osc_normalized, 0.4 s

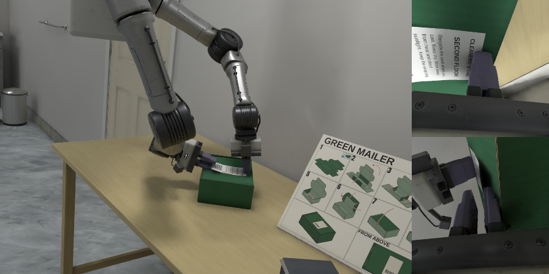R 349 -7 96, 96 -17 -24, -23 4 -97, 13. L 462 -27 94, 17 -3 -99, 97 -17 17, 0. Base. Camera 159 -1278 542, 12 96 -27, 99 -9 11

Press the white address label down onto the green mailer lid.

[-0.076, 0.015, 0.041, 0.000, 0.000, 0.000, 0.69, 0.000, 0.000, 0.000, 0.000, 0.000, 0.000, 1.00, 0.000, 0.000, 0.000]
